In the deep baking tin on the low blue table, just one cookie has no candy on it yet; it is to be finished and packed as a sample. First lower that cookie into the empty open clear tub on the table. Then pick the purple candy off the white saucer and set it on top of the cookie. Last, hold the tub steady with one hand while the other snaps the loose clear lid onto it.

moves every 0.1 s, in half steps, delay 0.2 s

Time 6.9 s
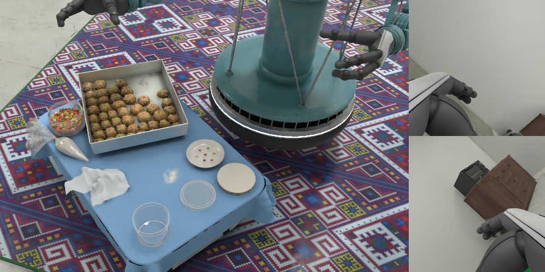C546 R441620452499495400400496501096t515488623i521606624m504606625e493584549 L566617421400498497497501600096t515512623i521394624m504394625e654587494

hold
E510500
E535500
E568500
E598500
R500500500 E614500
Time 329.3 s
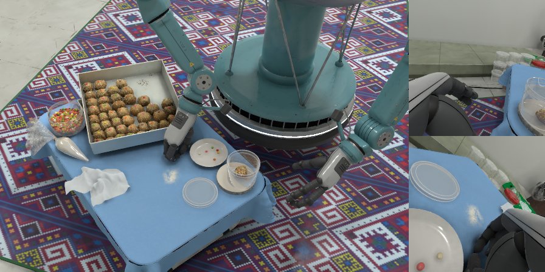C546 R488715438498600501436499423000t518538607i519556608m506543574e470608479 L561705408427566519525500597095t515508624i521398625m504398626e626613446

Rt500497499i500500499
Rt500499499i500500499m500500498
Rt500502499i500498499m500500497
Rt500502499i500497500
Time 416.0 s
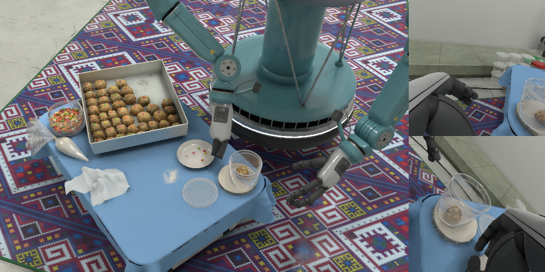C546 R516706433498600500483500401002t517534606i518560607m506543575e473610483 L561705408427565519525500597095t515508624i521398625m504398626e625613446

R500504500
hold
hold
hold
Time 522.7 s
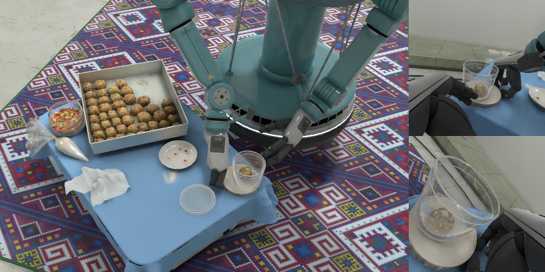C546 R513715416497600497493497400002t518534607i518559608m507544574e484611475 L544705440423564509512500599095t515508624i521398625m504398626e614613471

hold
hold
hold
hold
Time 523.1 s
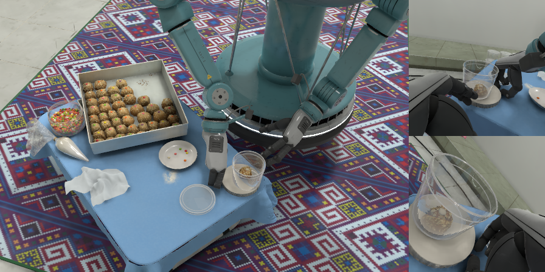C546 R513715416497600497493497400002t518534607i518559608m507544574e484611475 L544705440423564509512500599095t515508624i521398625m504398626e614613471

hold
R503500500
R503502500
R503502500
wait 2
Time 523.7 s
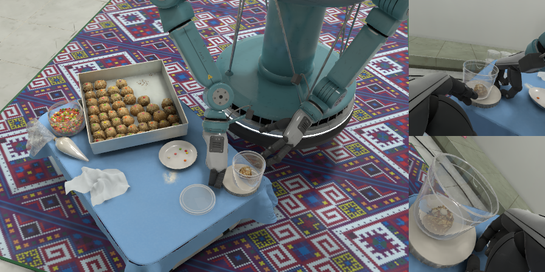C546 R513715417497600497493497400002t518534607i518559608m507544574e484611475 L544705440423564509512500599095t515508624i521398625m504398626e614613471

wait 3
R500502500
hold
hold
R500502500
hold
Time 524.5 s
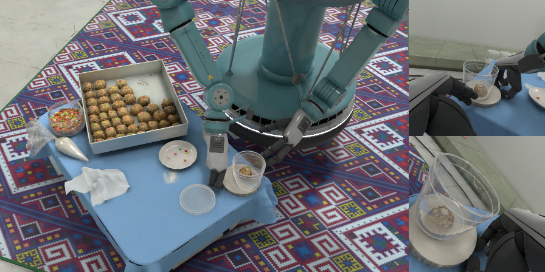C546 R513715417497600497493497400003t518534606i518560608m507544574e484611475 L544705440423564509512500599095t515508624i521398625m504398626e614613471

hold
Ri500501500
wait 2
Rt500505500i500496500
hold
Rt500504500i500495500
Ri500495500
Rt500501500
Rt500498500i500500501
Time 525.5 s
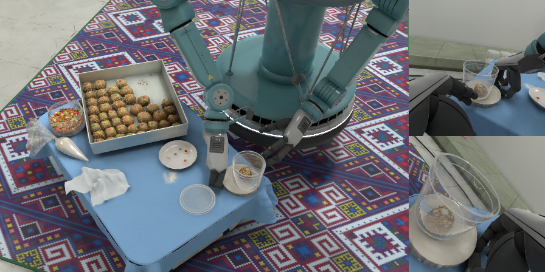C546 R513715416497600497493497400000t518539606i519556607m507544574e485611475 L544705440423564509512500599095t515508624i521398625m504398626e614613471

Rt500498499i500500499m500500499
Rm500500498
Rt500501500i500498500m500500497
hold
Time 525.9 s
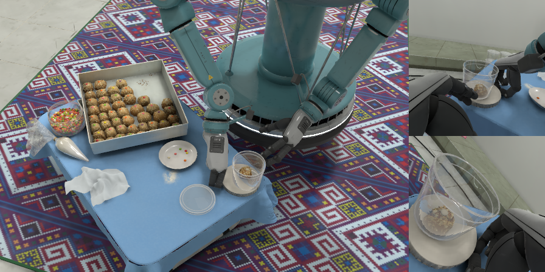C546 R513715416497600497493497400000t517537606i519554607m507544574e485611475 L544705440423564509512500599095t515508624i521398625m504398626e614613471

hold
Ri500499500m500500499
Rt500501499
hold
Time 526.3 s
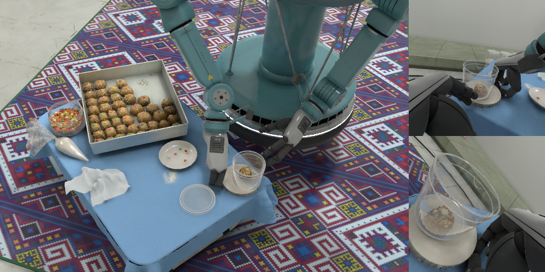C546 R513715416497600497493497400000t517537606i519553608m507544571e485611475 L544705440423564509512500599095t515508624i521398625m504398626e614613471

hold
hold
hold
hold
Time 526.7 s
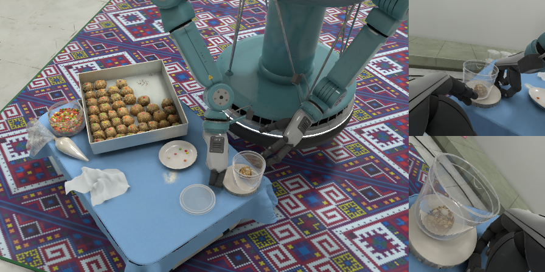C546 R513715416497600497493497400000t517538606i519553607m507544571e485611475 L544705440423564509512500599095t515508624i521398625m504398626e614613471

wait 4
R500500500
R500498500
R500496500
R500494500i500499499
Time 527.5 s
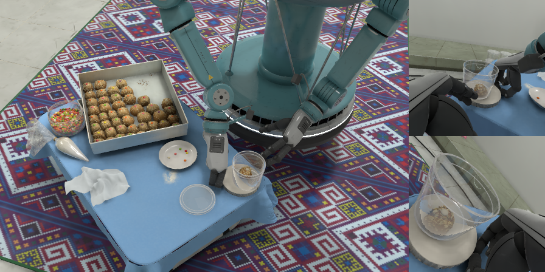C546 R513715416497600497493497400000t517538606i519553608m507544571e484611475 L544705440423564510512500599095t515508624i521398625m504398626e614613471

R500492500
R500490500i500499500
R500488500
R500486500
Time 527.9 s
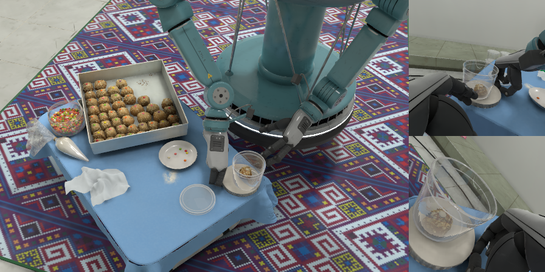C546 R513713416497600497493497400000t517538606i519552607m507544571e482611476 L544705440423564509512500599095t515508624i521398625m504398626e614613471

R500488500
R500490500t500501500
R500494500
R500496500
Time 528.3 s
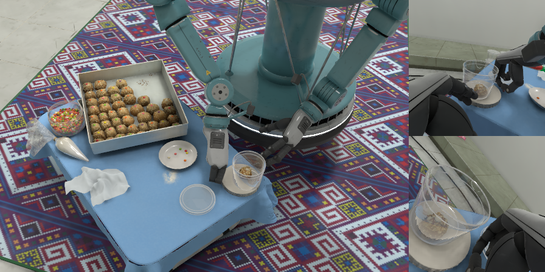C546 R513711416497600497493497400000t517538605i519552608m507544571e480611477 L544705440423564509512500599095t515508624i521398625m504398626e614613471

hold
hold
R497500502
R492502503t500499500i500502500m499500501
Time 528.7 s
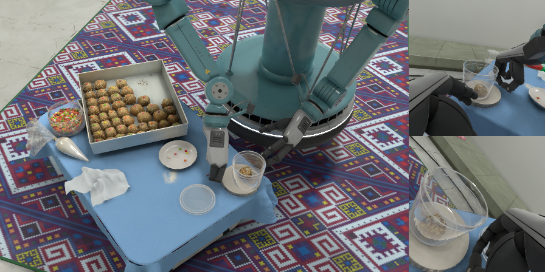C546 R513710416497600497493497400000t517539606i519552608m507544571e479611477 L544705440423564509512500599095t515508624i521398625m504398626e614613471

R489502505t500497501i499505500m499500502
R484502509t500496501i499507500
R481502511m500500502
R480504510m500500502
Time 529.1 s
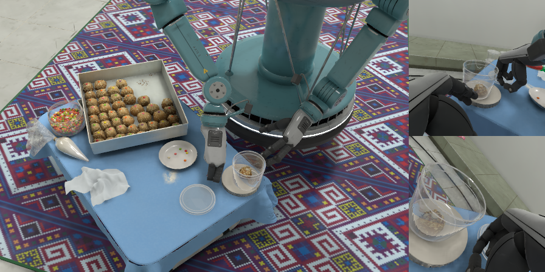C546 R511711418497600497493497400000t517536606i519556608m506544572e478610478 L544705440423564509512500599095t515508624i521398625m504398626e614613471

R480504510
R480504510
R486502508
R491502504
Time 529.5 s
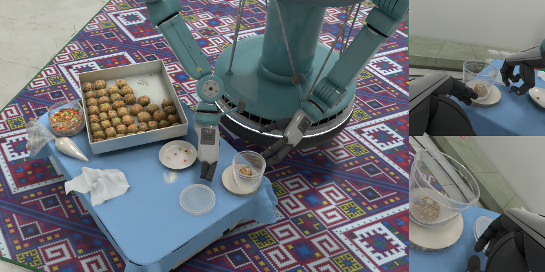C546 R507711420497600497493497400002t517535607i518559608m506544574e475610480 L544705440423564509512500599095t515508624i521398625m504398626e614613471

hold
hold
hold
R501502504
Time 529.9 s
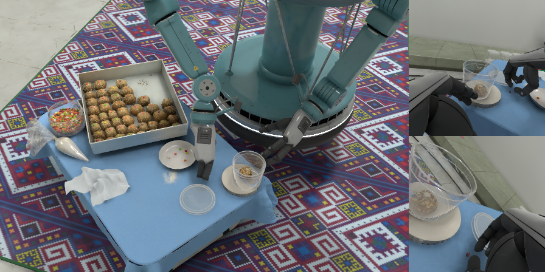C546 R505712420497600497493497400002t517535607i518559608m506544574e475610481 L544705440423564509512500599095t515508624i521398625m504398626e614613471

R500506510500500497500
R501508509
R501506504
R502504499
R500504500
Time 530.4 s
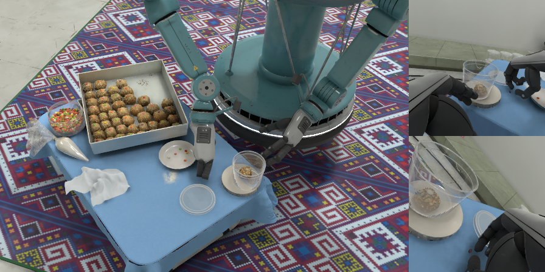C546 R506713422498600497493497400002t517535607i518559608m506544574e475610481 L544705440423564509512500599095t515508624i521398625m504398626e614613471

hold
R503502500
hold
R504502499
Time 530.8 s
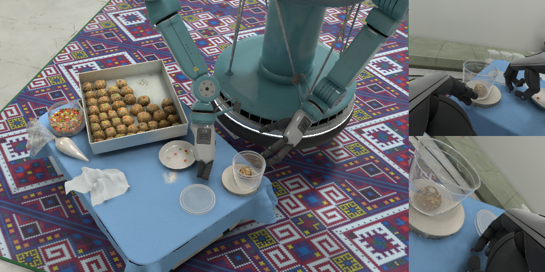C546 R506714422498600497493497400002t517535607i518559608m506544574e476610481 L544705440423564509512500599095t515508624i521398625m504398626e614613471

R504502499
R504502499
R503502500
R503502500
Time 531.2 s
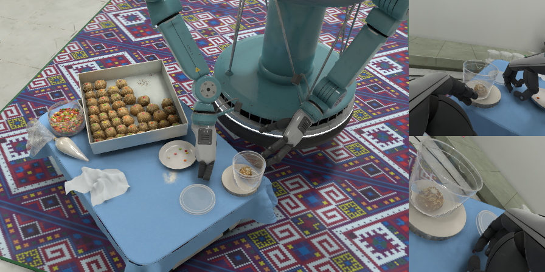C546 R507714422498600497493497400002t517535607i518559608m506544574e477611481 L544705440423564509512500599095t515508624i521398625m504398626e614613471

R503502500
hold
hold
hold
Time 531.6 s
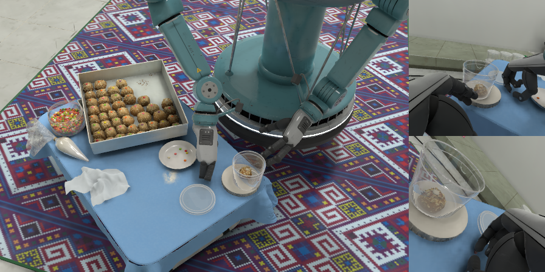C546 R507714422498600497493497400002t517535607i518559607m506544574e478611481 L544705440423564509512500599095t515508624i521398625m504398626e614613471

R502500499i500501501
hold
hold
hold
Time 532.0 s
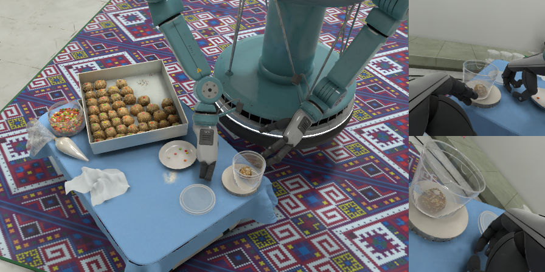C546 R507714422498600497493497400002t517534607i518559608m506544574e478611481 L544705440423564509512500599095t515508624i521398625m504398626e614613471

hold
R498498501501502502500
R498496501500502503500
R498494501
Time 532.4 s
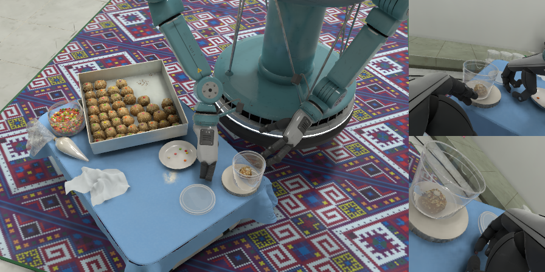C546 R507714422498600498493497400002t517534607i518560608m506544574e478611481 L544705440423564509512500599095t515508624i521398625m504398626e614613471

R500492500
R498490497
R494492492
R493494490
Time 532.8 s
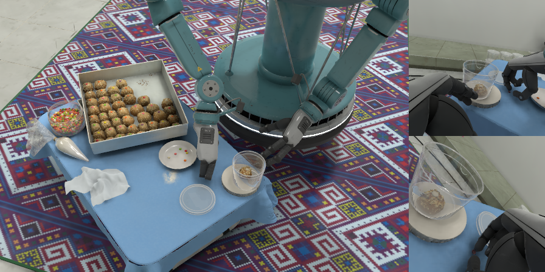C546 R507713422497600497492497400002t517534607i518560608m506544574e476610482 L544705440423564509512500599095t515508624i521398625m504398626e614613471

R494498492
hold
hold
R500500500
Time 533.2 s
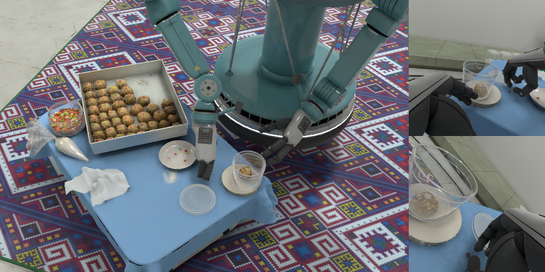C546 R506712420497600497492497400002t517534607i518560608m506544574e475610481 L544705440423564509512500599095t515508624i521398625m504398626e614613471

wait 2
R502504496
R504506492502498499500
R505508494
R502510499
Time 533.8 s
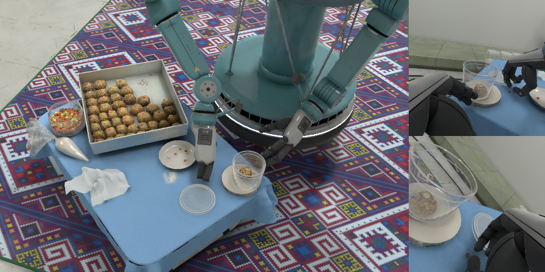C546 R506712419497600498493497400002t517534607i518560608m506544574e476610480 L544705440423564509512500599095t515508624i521398625m504398626e614613471

R500510500
R500510500
hold
R500504500
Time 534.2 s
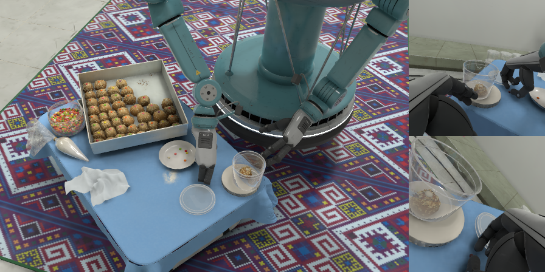C546 R506714419497600498493498400002t517534607i518560608m506544574e479611479 L544705440423564509512500599095t515508624i521398625m504398626e614613471

hold
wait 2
R497502500
R497504500
hold
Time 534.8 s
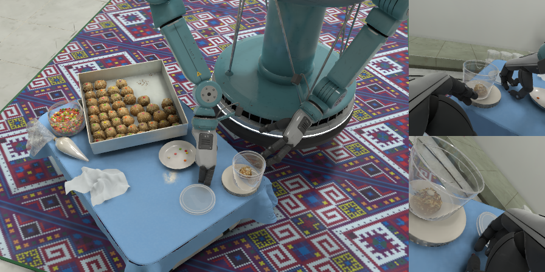C546 R506715419497600498493498400002t517534607i518560608m506544574e479611479 L544705440423564509512500599095t515508624i521398625m504398626e614613471

hold
hold
Ri499500500
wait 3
R500500500
R500498500
hold
hold
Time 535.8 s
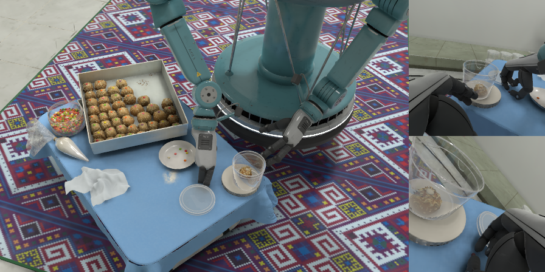C546 R506715419497600498493498400002t517534606i518559608m506544574e479611479 L544705440423564509512500599095t515508624i521398625m504398626e614613471

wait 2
R502502499
hold
R500502500
hold
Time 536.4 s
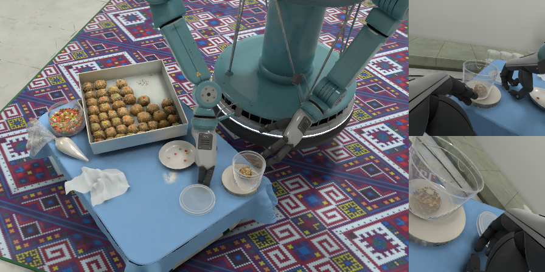C546 R506715419497600498493498400002t517534606i518559608m506544574e480611479 L544705440423564509512500599095t515508624i521398625m504398626e614613471

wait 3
Rt500504500i500495500
hold
hold
Rt500502500i500495500
hold
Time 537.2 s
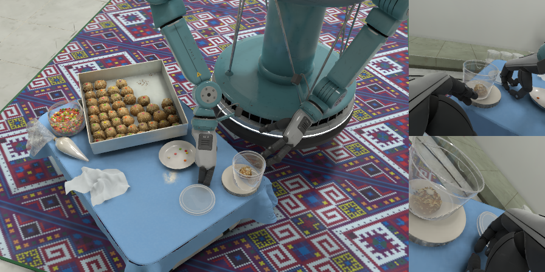C546 R506715419497600498493498400000t517538606i519556608m506544574e480611479 L544705440423564509512500599095t515508624i521398625m504398626e614613471

Rt500502500
Rt500500499i500499499
Rt500501499i500499499m500500498
Ri500498499m500500497
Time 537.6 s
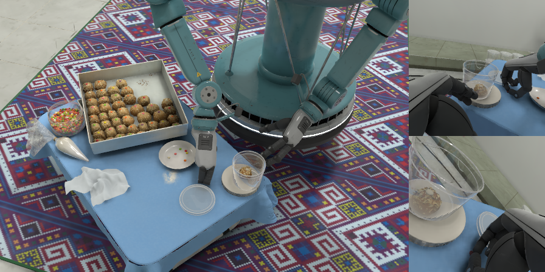C546 R506715419497600498493498400000t517539607i519553608m506544574e480611479 L544705440423564509512500599095t515508624i521398625m504398626e614613471

Rm500500497
Rm500500497
hold
hold
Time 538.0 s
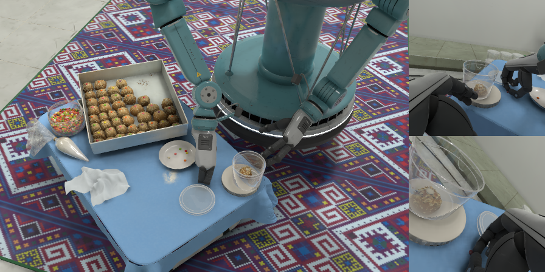C546 R506715419497600498493498400000t517539606i519552607m506544570e480611479 L544705440423564509512500599095t515508624i521398625m504398626e614613471

hold
hold
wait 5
R500500500498500501500i500501500
R500498500t500498500i499503501m500500502
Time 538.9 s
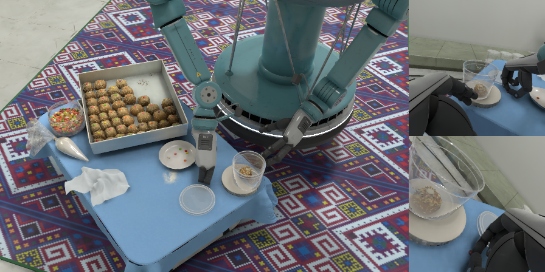C546 R506715419497600498493498400000t517539606i519552607m506544570e480611479 L544705440423564509512500599095t515508624i521398625m504398626e614613471

R497496500t500496501i499507501
R497494500t500495501i499507501m500500502e488496497
R497492500m500500502
R498490501t500498500m500500502
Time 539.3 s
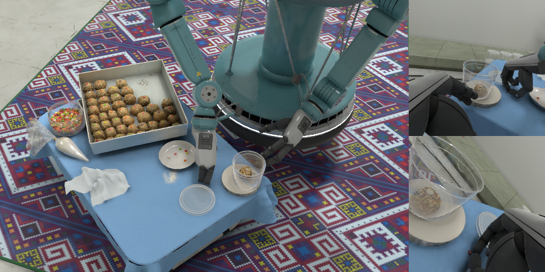C546 R506715419497600497493497400000t517536606i518557608m506544571e479611479 L544705440423564509512500599095t515508624i521398625m504398626e614613471

R504488505m500500502
R510490510m500500502
R511496512
R513500511
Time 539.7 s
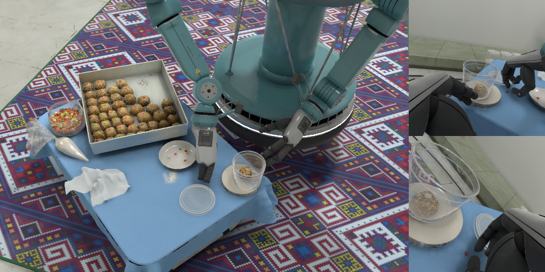C546 R507712420497600497493497400003t517534606i518560608m506543574e476610480 L544705440423564509512500599095t515508624i521398625m504398626e614613471

R509502506
hold
hold
hold
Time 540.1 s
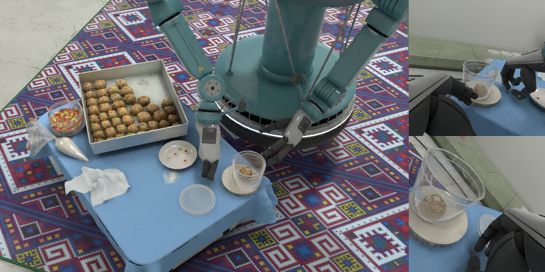C546 R508713421497600497493497400003t517534606i518560608m506543574e477611481 L544705440423564509512500599095t515508624i521398625m504398626e614613471

R498502501
R498504501
R498506501
hold
R501502502
R501502502
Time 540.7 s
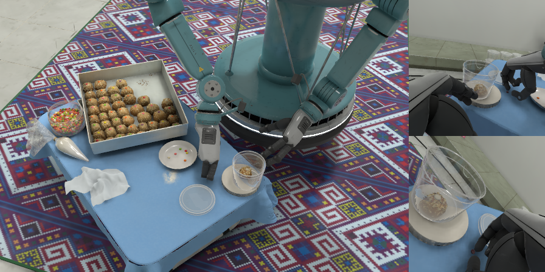C546 R508713422497600497493497400003t517534606i518560608m506543574e478611481 L544705440423564509512500599095t515508624i521398625m504398626e614613471

R500502503
R500502503
R501502504
hold
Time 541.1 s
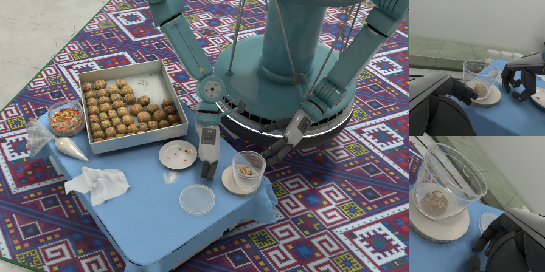C546 R508714422497600497493497400003t517534606i518560608m506543574e478611481 L544705440423564509512500599095t515508624i521398625m504398626e614613471

R501500504
hold
R500502503
hold
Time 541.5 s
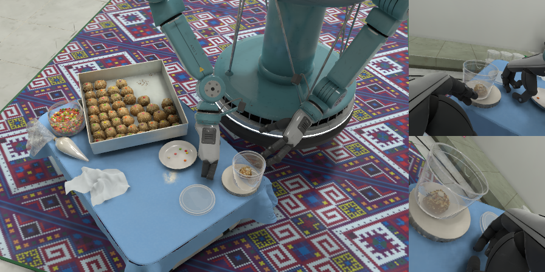C546 R508714423497600497493497400003t517534606i518560608m506543574e478611481 L544705440423564509512500599095t515508624i521398625m504398626e614613471

hold
hold
hold
R501498502502500499500
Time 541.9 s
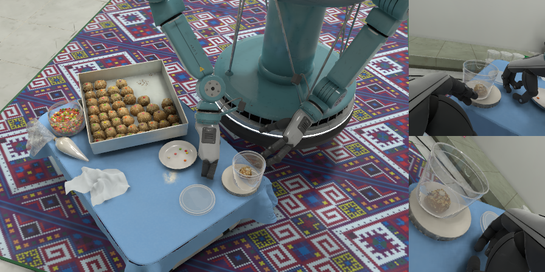C546 R508714423497600497493497400003t517534606i518560608m506543574e478611482 L544705440423564509512500599095t515508624i521398625m504398626e614613471

R501496502
R500494500
R499492498
R496490495
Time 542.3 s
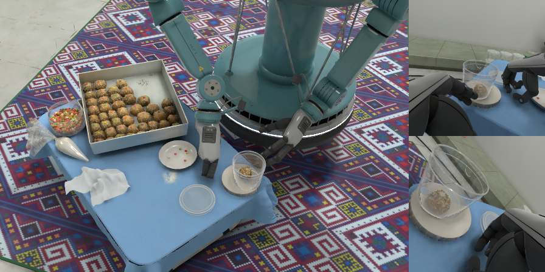C546 R509713423497600498493498400003t517534606i518560608m506543574e477611482 L544705440423564509512500599095t515508624i521398625m504398626e614613471

R495490489
R495494486
R498498487
hold
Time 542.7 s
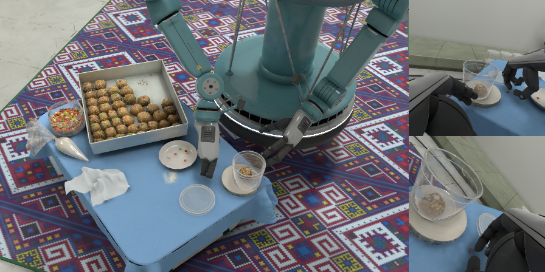C546 R508712421497600498493498400003t517534606i518560608m506543574e475610481 L544705440423564509512500599095t515508624i521398625m504398626e614613471

hold
hold
R502504493
R505508486
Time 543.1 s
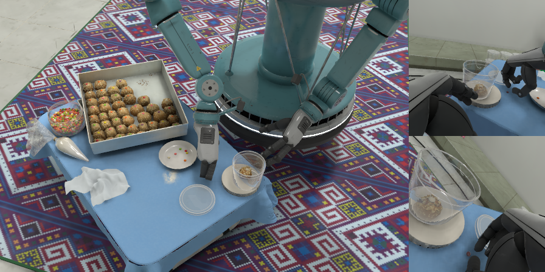C546 R508712421497600498493498400003t517534606i518560608m506543574e476610481 L544705440423564509512500599095t515508624i521398625m504398626e614613471

R505510489497502500500
R500510497
R500510500500500500500
R500508500
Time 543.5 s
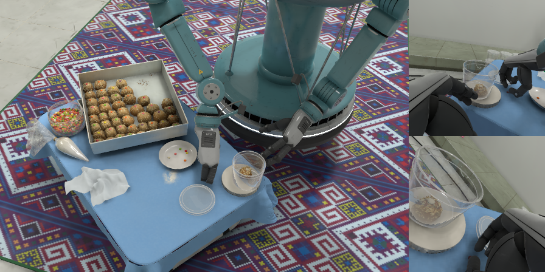C546 R508714419498600497492497400003t517534606i518560608m506543574e479611479 L544705440423564509512500599095t515508624i521398625m504398626e614613471

R500506500
hold
R500502500
hold
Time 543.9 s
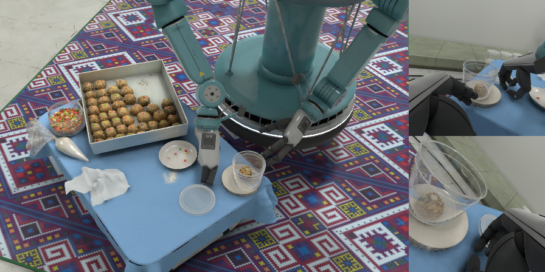C546 R508715419497600497493497400003t517534606i518560608m506543574e480611479 L544705440423564509512500599095t515508624i521398625m504398626e614613471

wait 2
R500502500
R500504500
hold
R500502500
